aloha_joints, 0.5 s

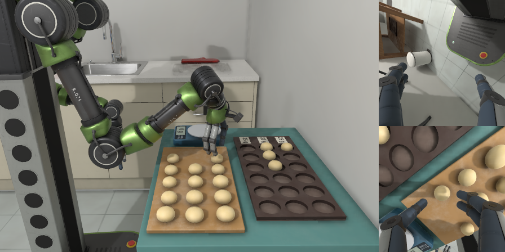R joints 1 11 118 33 -102 138, 519 -167 918, 0 0 -100, -56 -83 0, 56, tips 0 -37 146, 12 36 146, -12 36 147. L joints -4 -52 126 0 -74 -71, 147 129 713, 16 -63 -76, -19 74 -65, 126, tips 0 75 145, 12 -74 147, -12 -74 147. Torso joints 577. Base. Camera 383 -1051 1351, 5 93 -38, 100 -6 -2
[-0.078, -0.913, 2.203, 0.008, -1.288, -1.242, 1.00, 0.000, 0.075, 0.145, 0.012, -0.074, 0.147, -0.012, -0.074, 0.147, 0.013, 0.189, 2.057, 0.580, -1.775, 2.409, 0.45, 0.000, -0.037, 0.146, 0.012, 0.036, 0.146, -0.012, 0.036, 0.147, 0.577, 0.000, 0.000, 0.000]

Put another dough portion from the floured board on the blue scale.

[-0.079, -0.913, 2.203, 0.008, -1.288, -1.242, 1.00, 0.000, 0.075, 0.145, 0.012, -0.074, 0.147, -0.012, -0.074, 0.147, 0.013, 0.165, 2.024, 0.571, -1.724, 2.382, 0.37, 0.000, -0.033, 0.146, 0.012, 0.032, 0.146, -0.012, 0.032, 0.147, 0.577, 0.000, 0.000, 0.000]
